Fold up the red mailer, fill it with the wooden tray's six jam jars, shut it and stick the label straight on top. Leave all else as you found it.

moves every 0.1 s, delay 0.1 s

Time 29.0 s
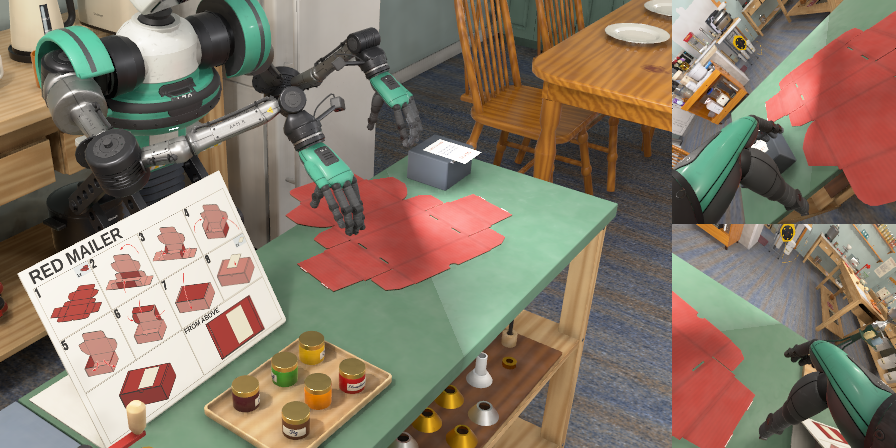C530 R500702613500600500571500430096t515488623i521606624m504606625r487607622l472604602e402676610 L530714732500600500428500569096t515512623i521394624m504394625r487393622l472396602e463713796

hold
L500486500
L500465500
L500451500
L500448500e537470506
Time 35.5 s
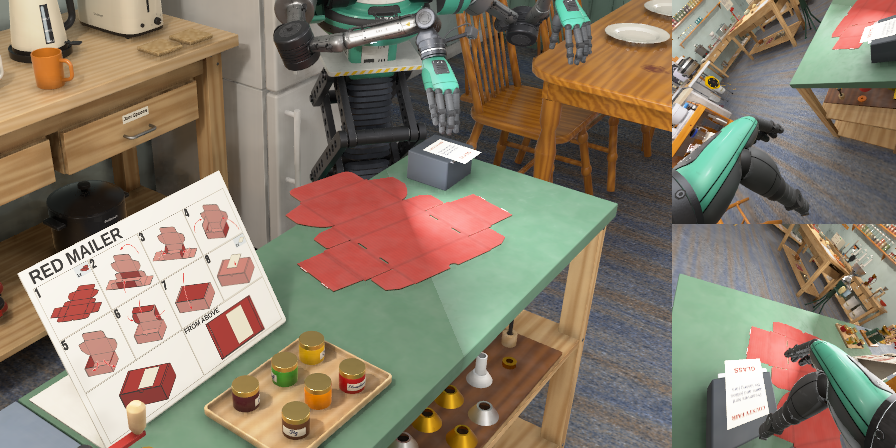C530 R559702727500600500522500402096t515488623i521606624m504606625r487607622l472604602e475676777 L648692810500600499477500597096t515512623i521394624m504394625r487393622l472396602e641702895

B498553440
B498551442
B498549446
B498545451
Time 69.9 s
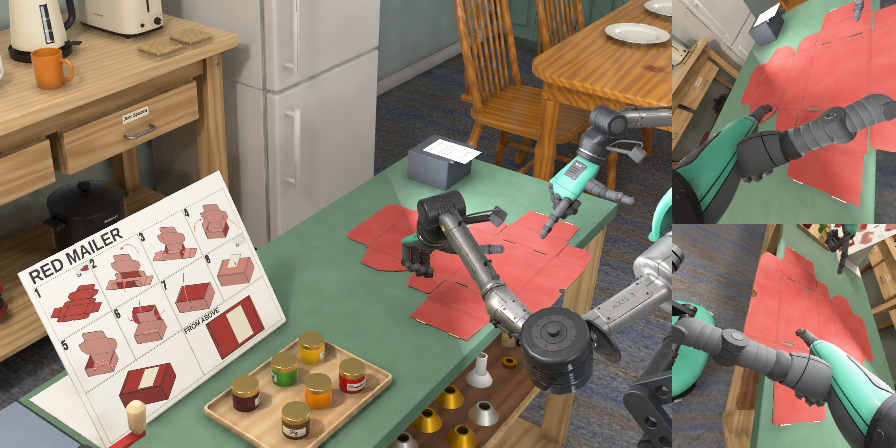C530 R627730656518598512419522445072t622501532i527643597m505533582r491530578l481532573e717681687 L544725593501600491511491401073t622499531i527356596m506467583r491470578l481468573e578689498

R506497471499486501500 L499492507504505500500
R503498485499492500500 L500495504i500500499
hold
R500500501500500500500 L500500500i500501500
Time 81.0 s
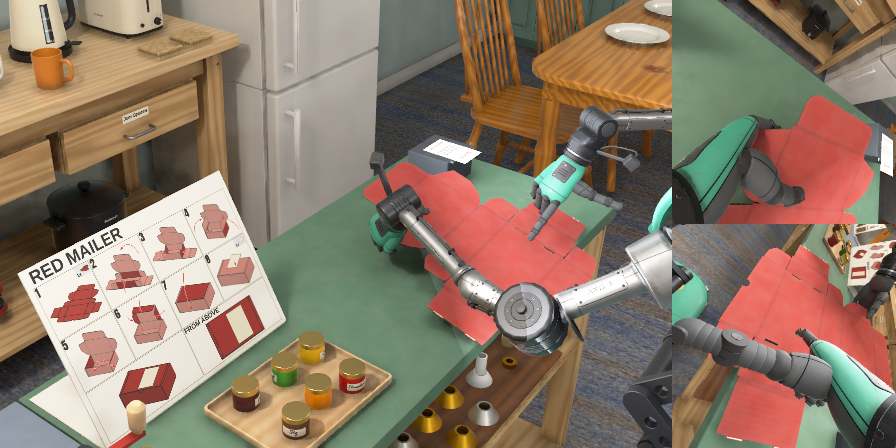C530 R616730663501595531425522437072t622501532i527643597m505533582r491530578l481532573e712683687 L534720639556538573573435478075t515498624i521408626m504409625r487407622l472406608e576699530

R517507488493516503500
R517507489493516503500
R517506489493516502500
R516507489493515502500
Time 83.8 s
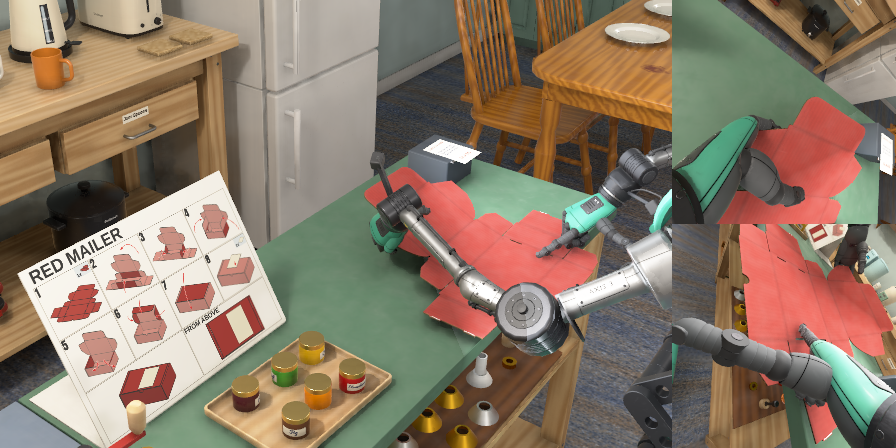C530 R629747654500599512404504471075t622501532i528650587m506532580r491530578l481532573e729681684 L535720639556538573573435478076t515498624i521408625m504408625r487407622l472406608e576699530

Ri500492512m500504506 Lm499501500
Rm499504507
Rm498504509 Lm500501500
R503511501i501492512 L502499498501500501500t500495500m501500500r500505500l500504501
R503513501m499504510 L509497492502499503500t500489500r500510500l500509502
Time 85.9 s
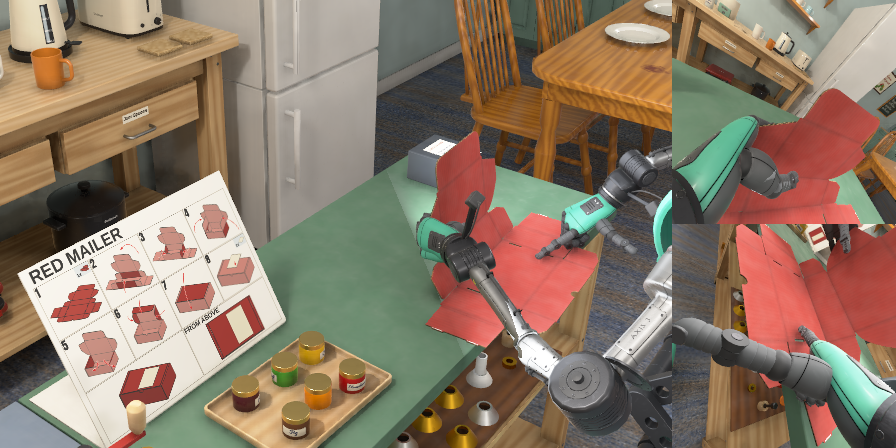C530 R628747653499599512404503471074t622501532i527649590m506531580r491530578l481532573e729681683 L556711621541531586589504456038t515479624i521424626m504427626r487427622l472425609e592703491

L513506493509503513500e520513492
Ri500491511 L512506493509502513500i500503499e534531501
Ri501491511m498505507 L511507493509501512500i500504499e545541508
Ri502491511m497505507 L509507494508501512500i500504499m500501500
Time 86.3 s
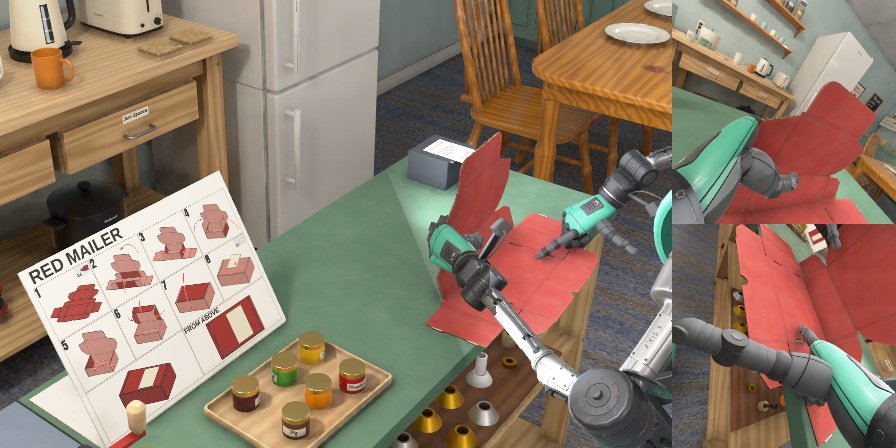C530 R628747653499599512404503471074t622501532i527649590m508531580r491530578l481532573e729681683 L562713617538527588585527455038t515479624i521425626m504427625r487427622l472425609e605713490

Ri502491511 L509507494508501512500i500504499
Ri502491511m497504508 L509507494508501512500i499504499
Rm498504509 L507506494507501510500i499504500
Ri501491511 L504504497504501505500i499504500
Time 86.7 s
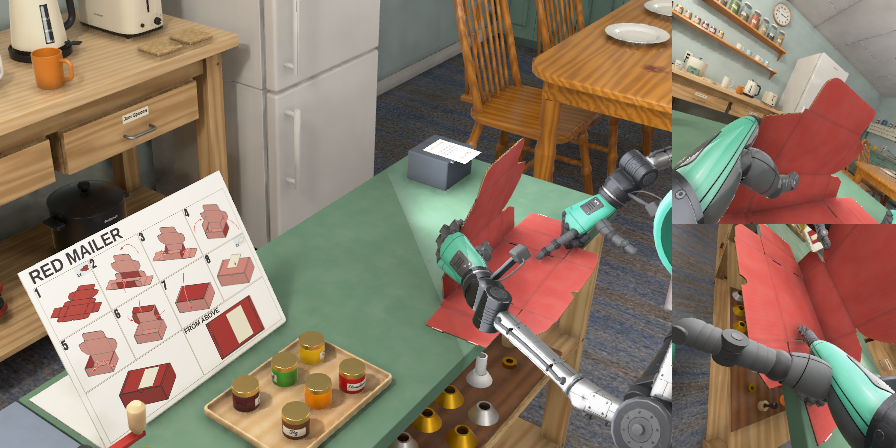C530 R628747653499599512404502471074t622501532i528649590m504532579r491530578l481532573e729681683 L566715614535524591578547458037t515479624i521427625m504428625r487427622l472425609e622725498

Ri499491511m501504510 Li500504500
R504517501i498491511m502504510
Ri497491511m502504509
Ri497491511m502505509 L499502502500500500500
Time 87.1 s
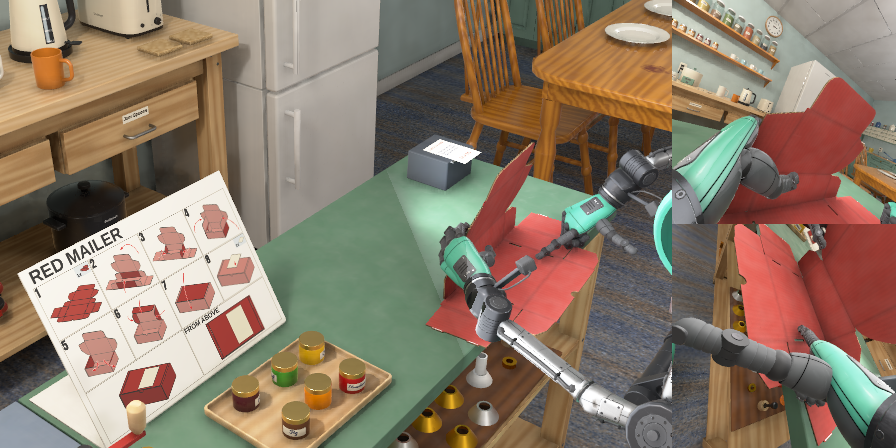C530 R628747653499599512404502471074t622501532i527649590m506531580r491530578l481532573e729682683 L567715614535523591576550458036t515479624i521428625m504428625r487427622l472425609e623725498

Rm502505508
Rm500505508 L499503501499499500500
Ri499491511m498505507 L502507501496497500500
Ri500491511m497505507 L505511500494495501500
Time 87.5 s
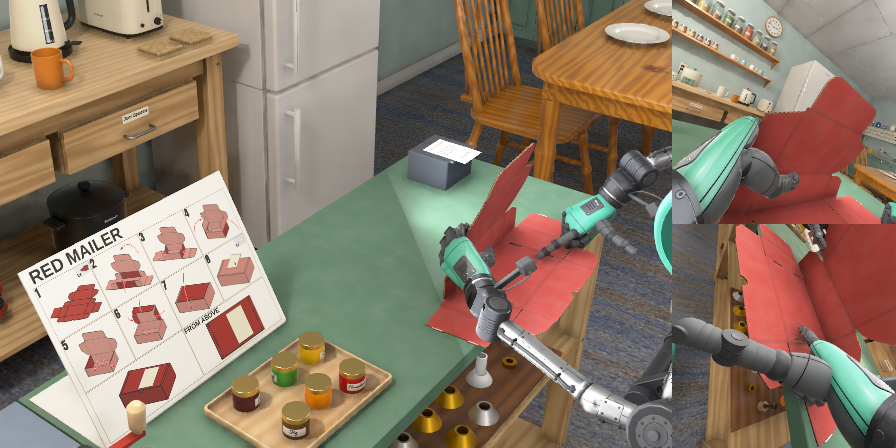C530 R628747653499599512404502471074t622501532i526649590m508531580r491530578l481532573e729682683 L567716614534524591576550459036t515479624i521428625m504428625r487427622l472425609e623725497

Ri501491511m497505507 L507512498494494502500
Ri501491511 L510514498494495503500
Ri502491511m498504509 L513514497495496504500i500502499
Ri501491511 L516515496496497505500m501500500
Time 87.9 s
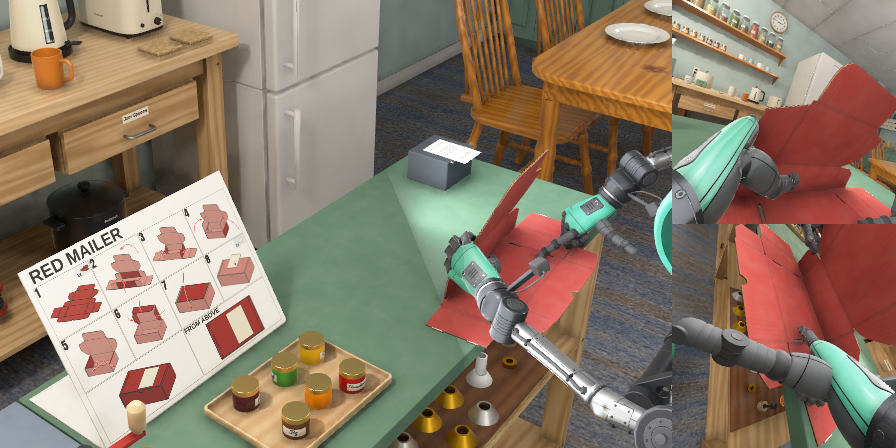C530 R628747653499599512404502471074t622501532i527649590m505531579r491530578l481532573e729681683 L570721612525533591578549461037t515479624i521427626m504427625r487427622l472425609e627722491

L518515496498498505500
Rm501504510 L517514497499499503500
Ri500491511m502504510 L515513498i500503500m500502500
Rm502504509 L513512500498501501500
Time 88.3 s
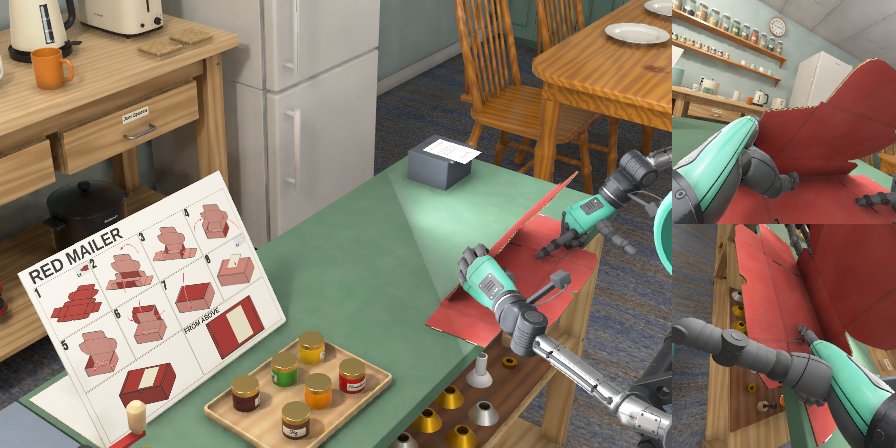C530 R628747653499599512404502472074t622501532i528649590m505531580r491530578l481532573e729681683 L576726607520535592576553463036t515479624i521429625m505426625r488425622l473423609e638724491

Ri500491511m502505509 L510511501i500500501r500503499
Ri500491511m501505508 L508509502i500498500r500503499
Rm500505507 Li500498500l500503500
Rm497505506 L504505505r500504499l500505500
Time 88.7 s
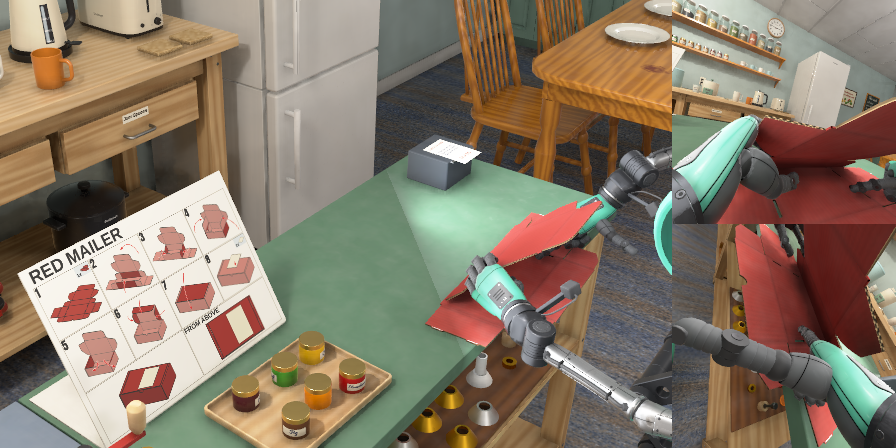C530 R628747653499599512404502471074t622501532i527649590m508531580r491530578l481532573e729681683 L579728606520535591576554463036t515479624i521429625m504428625r487424622l472421609e642724492

Ri501491511 Lr500505499l500506500
Ri502491511 Lr500506499l500507500
R505516502m498504508
Rm498504509 L503505504r500506500l500507500
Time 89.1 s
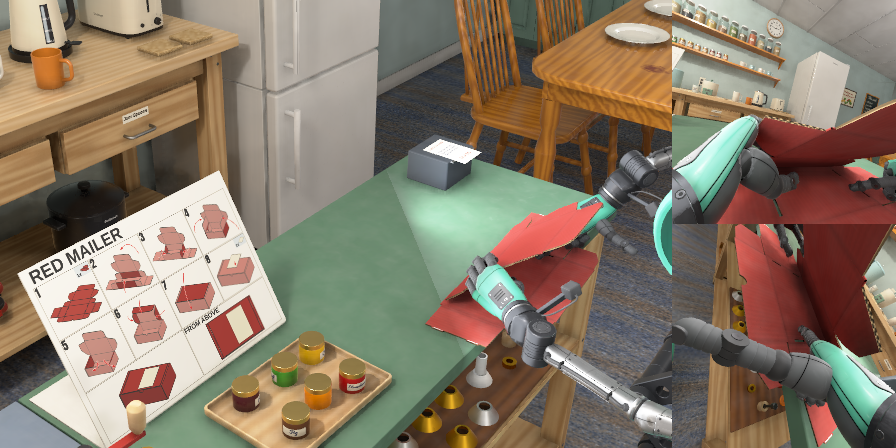C530 R628747653499599512404502471074t622501532i528649590m505531579r491530578l481532573e729681683 L578728606520535591575554463036t515479624i521428625m504428625r487425621l472422609e642724492

Rm499504510 L502506501l500508500
Ri500491511 L501506498r501507499
Ri499491511m502504510 L499507496l500509500
Ri498491511 L498507496
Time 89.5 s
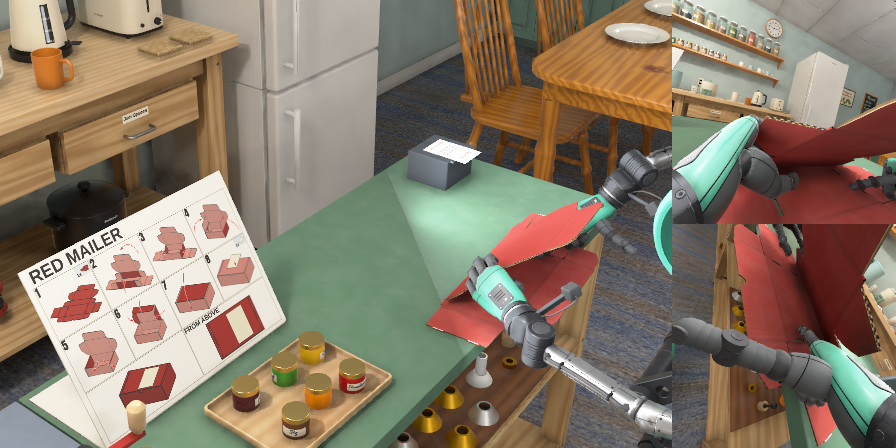C530 R628747653499599512404502471074t622501532i529648590m504531580r491530578l481532573e729681683 L579728605520536591575554462036t515479624i521428625m504428626r488425622l473422609e643724492

Ri497491511m502505509 L498506497499500498500l499509500
Ri496491511m502505508 L494502500500501497500r499507499
Ri496491511m501505507 L485492505502502494500r499508499l498509500e478500498
Ri496491511m499505506 L477483509503503491500l497508499
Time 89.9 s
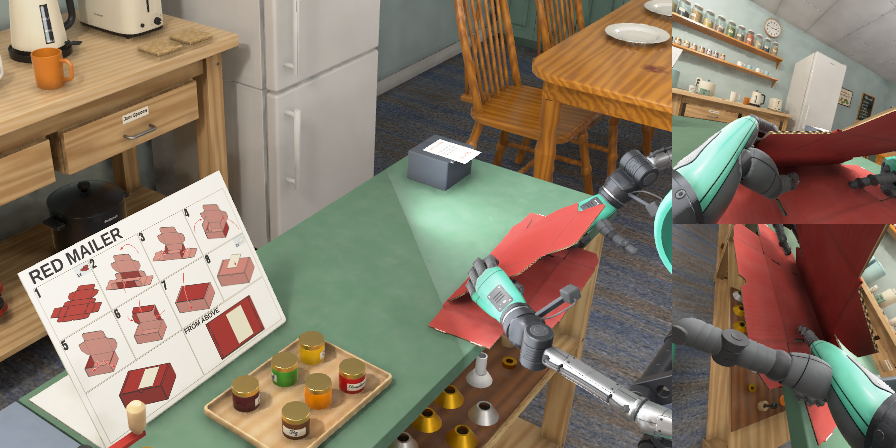C530 R628747653499599512404503471074t622501532i527649590m508532581r491530578l481532573e729682683 L576727605524534591575553461036t515479624i521428625m504428626r488430621l474429609e639724492

R504517503i497491511m497505506 L472479513504504491500r499503499l497504499
Ri498491511m497505506 L473481515503503490500r499500499l497501500
Rm497505507 L476485514500502489500r500497500l499498500
Ri499491511m498504509 L479489512496500487500r500495501l501493501
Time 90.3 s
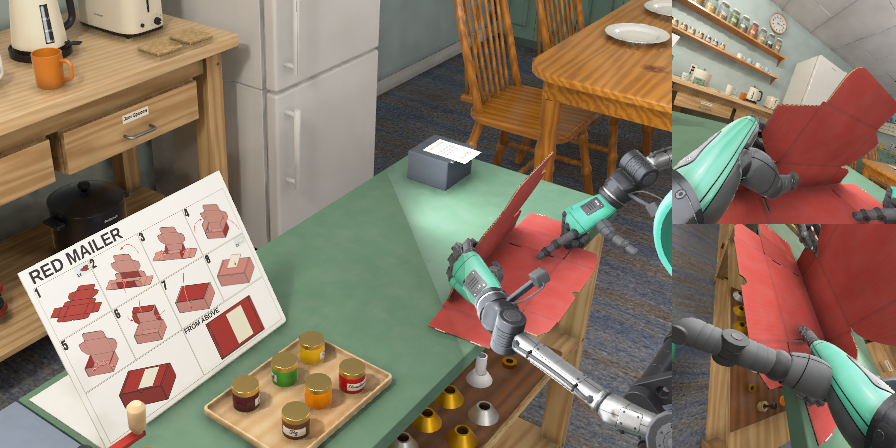C530 R628747653499599512404502471075t622501532i527649590m506532579r491530578l481532573e729681683 L567719610532526591579545459036t515479624i521428625m504428626r487433620l471432609e623723493

L482492511493499486500
Ri498491511 L485495510491498485500r500497501l501495500
Rm501504510 L486497510490498485500e438443483
Ri497491511 L485498509490498486500l500499500
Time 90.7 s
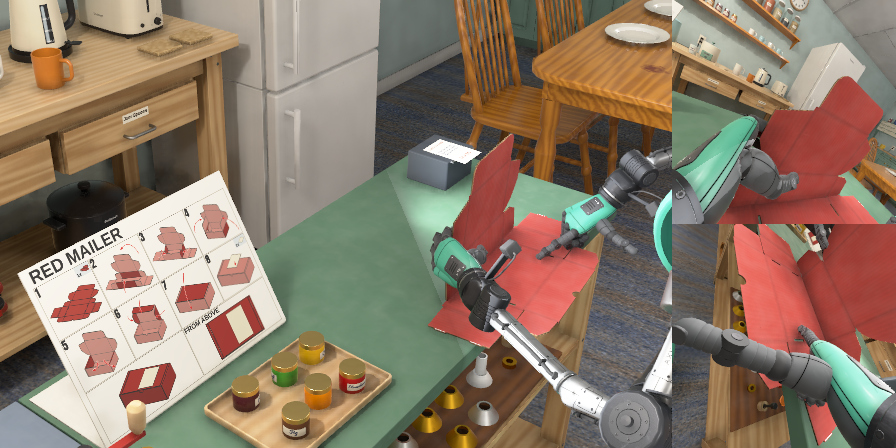C530 R628747653499599512404502471074t622501532i528649590m505532580r491530578l481532573e729681683 L560715615538528588588521456036t515479624i521428625m504428626r487427622l472425609e600706486

Ri496491511m502504510 L483500506491498487500
L482501503492497488500e477470502
L482501500492497488500e492492503
Rm499505508 L480502497492497489500e497498502
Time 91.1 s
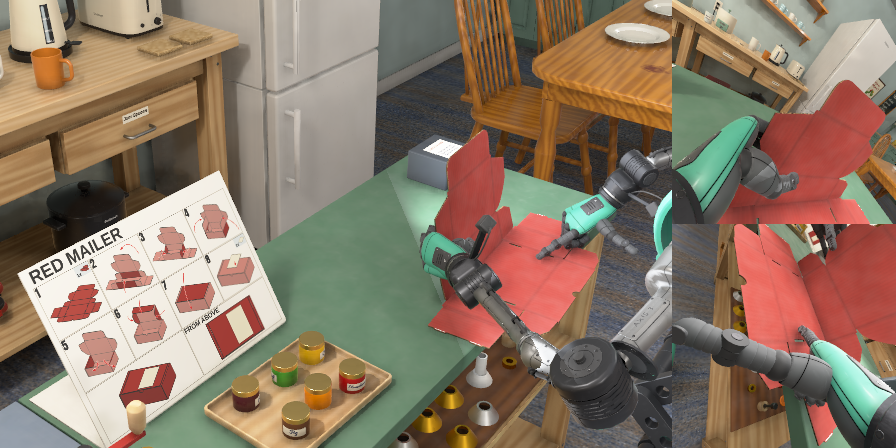C530 R628747653499599512404503471074t622501532i527649590m507532581r491530578l481532573e729681683 L554715616540530587591503458036t515479624i521428625m504428626r487427622l472425609e587692486

Ri498491511m498505508 L476503488494498491500e498494497
Ri499491511m497505507 L474502479495499494500e501490492
Ri500491511 L475502472496501497500
Rm498505507 L478500470497502500500
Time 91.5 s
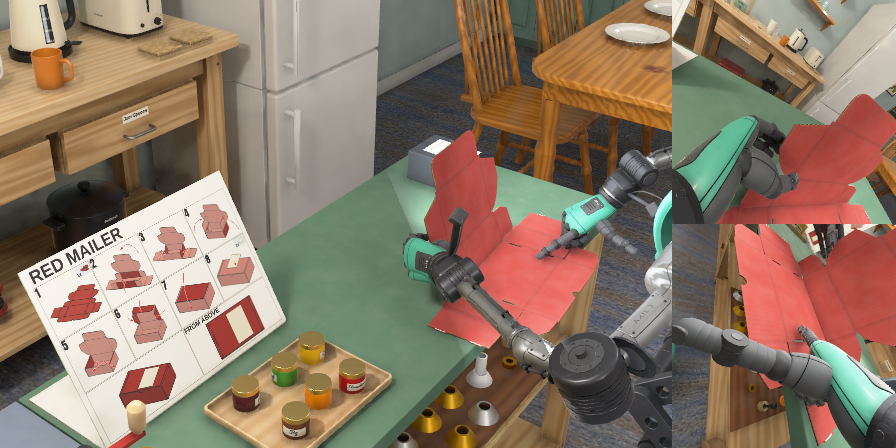C530 R628747653499599512404502471074t622501532i527649590m505532580r491530578l481532573e729681683 L545715609541533585591488460036t515479624i521428625m504428626r487427622l472425609e588689483

Rm499505508 L484501473497505504500
Rm500505509 L492500479496508508500
Ri498491511m502504510 L498500485495511511500
Ri497491511 L501500488494512513500
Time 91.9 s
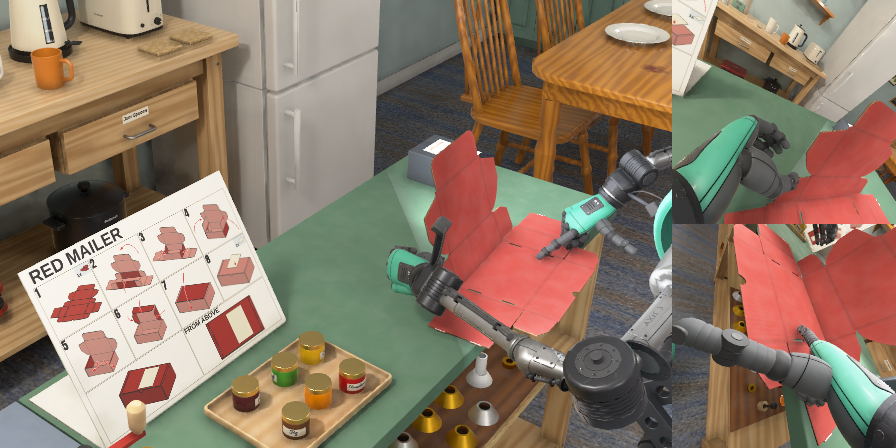C530 R628747653499599512404502471074t622501532i528649590m504532580r491530578l481532573e729681683 L540715597545541579588493453036t515479624i521428625m504428626r487427622l472425609e591687480

Ri496491511m502505510 L503499489493513513500
Rm501505509 L504499489493513513500
L504499489493513513500
Ri498491511m498505508 L505501490493513513500
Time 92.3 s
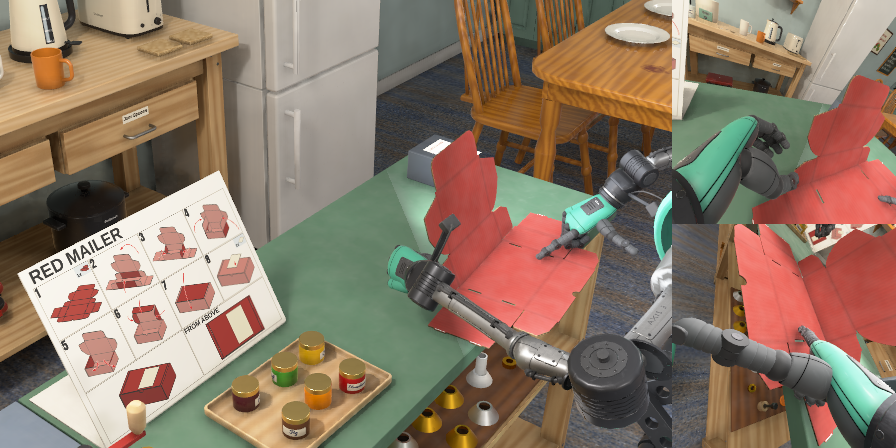C530 R628747653499599512404502471074t622501532i526649590m508532581r491530578l481532573e729681683 L543715591549557566578504438036t515479624i521428625m504428626r487427622l472425609e590685479

Ri499491511m497505508 L505500490494513513500
Ri500491511 L505500489494512513500
Ri500491511m498505508 L505499489493512513500
Ri500491511m498505509 L504499489493513513500
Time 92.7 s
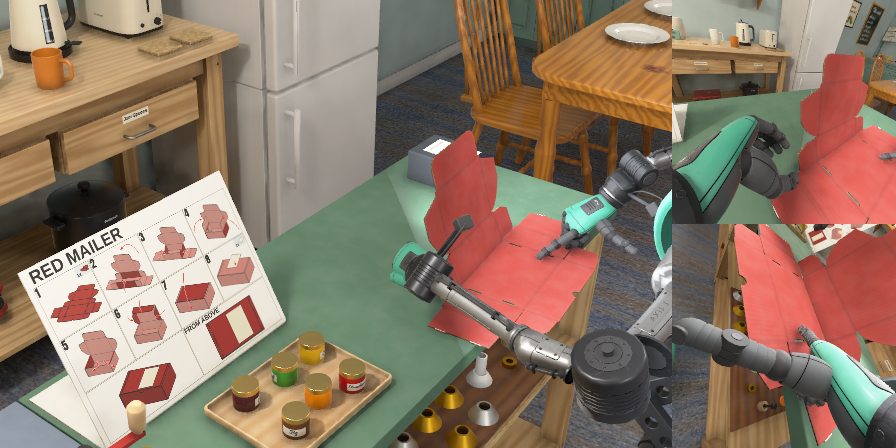C530 R628747653499599512404502471074t622501532i528649590m505532580r491530578l481532573e729681683 L546715584546575548562512422036t515479624i521428625m504428626r487427622l472425609e590681477

L504499490494513512500
L505500490494513513500e499485496
Ri498491511m501505510 L506500489493513513500
Ri497491511m502505510 L506500489493513513500
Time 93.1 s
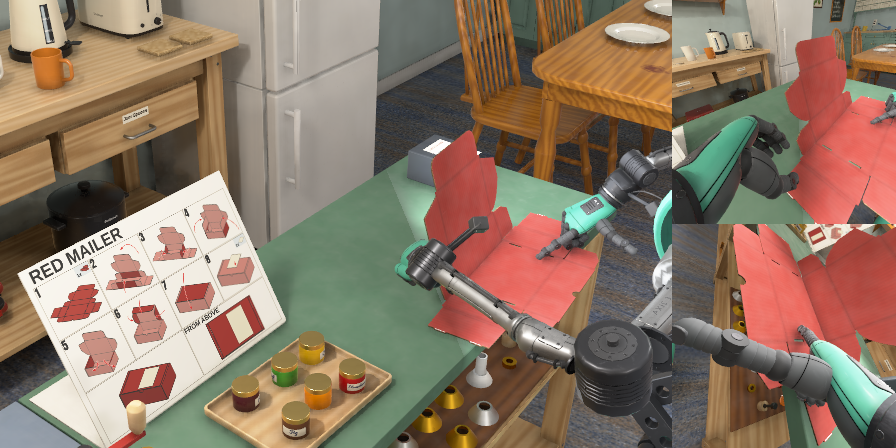C530 R628747653499599512404502471074t622501532i528648590m504532580r491530578l481532573e729681683 L548715579539586534546514412036t515479624i521428625m504428626r487427622l472425609e590675476

Ri496491511 L506501489494512513500
Rm502505509 L506501489494512513500e500472495
L506500489493513512500e500465496
L506500489493513512500e500461499
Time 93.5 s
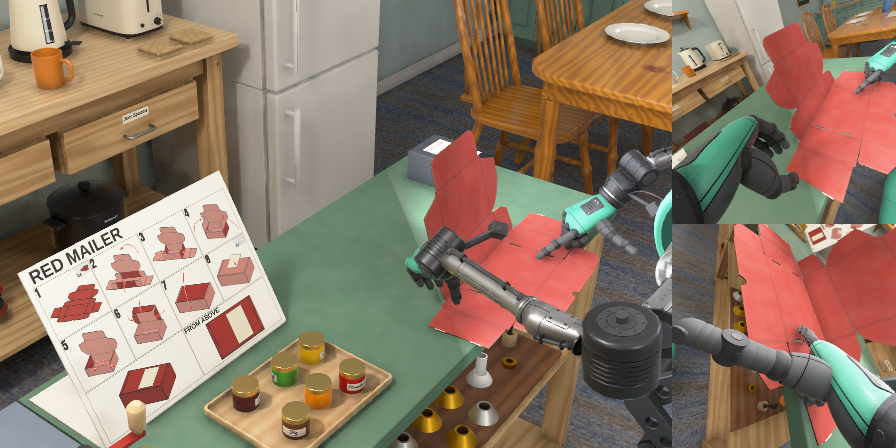C530 R628747653499599512404502471074t622501532i527648590m507532581r491530578l481532573e729682683 L550715573526595519526512404036t515479624i521428625m504428626r487427622l472425609e590663473

Rm498505509 L506500489494512513500e503462500
Ri499491511m497505508 L506500488494512513500e506466498
Ri500491511 L506501488493512513500e506471500
Ri501491511m498505508 L505501489493512512500e506475500
